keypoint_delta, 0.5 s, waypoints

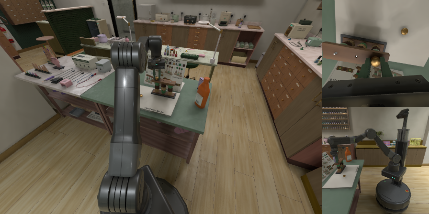R -28 443 781, 0 100 0, -100 0 7, 24. Base. Head -32 43. Camera 594, 0 68 73, 100 0 0

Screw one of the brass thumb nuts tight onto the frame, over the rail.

R500500500472500470526500531 B500500500 E501500
